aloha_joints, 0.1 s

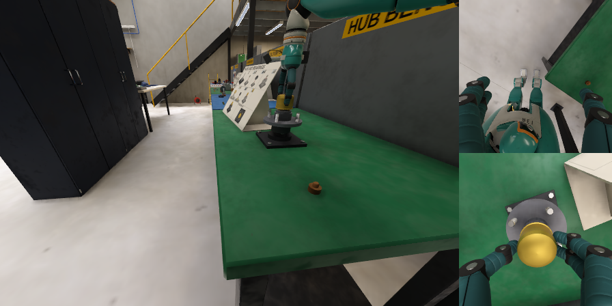R joints 66 83 -49 71 92 -95 51, 475 -536 147, 0 0 -100, 68 -74 0, 48, tips 0 -32 145, 12 33 146, -12 33 146. L joints 124 31 -72 86 -63 97 -5, 366 -65 321, 0 0 -100, 0 -100 0, 126, tips 0 75 145, 12 -74 147, -12 -74 147. Torso joints 481. Camera 179 -58 216, 69 -56 -45, -63 -78 0
[2.167, 0.540, -1.262, 1.506, -1.092, 1.685, -0.087, 1.00, 0.000, 0.075, 0.145, 0.012, -0.074, 0.147, -0.012, -0.074, 0.147, 1.150, 1.452, -0.864, 1.234, 1.602, -1.658, 0.890, 0.38, 0.000, -0.032, 0.145, 0.012, 0.033, 0.146, -0.012, 0.033, 0.146, 0.481]

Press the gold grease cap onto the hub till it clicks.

[2.167, 0.541, -1.262, 1.507, -1.092, 1.685, -0.087, 1.00, 0.000, 0.075, 0.145, 0.012, -0.074, 0.147, -0.012, -0.074, 0.147, 1.144, 1.451, -0.864, 1.235, 1.602, -1.652, 0.890, 0.26, 0.000, -0.006, 0.137, 0.012, 0.012, 0.141, -0.012, 0.012, 0.141, 0.481]
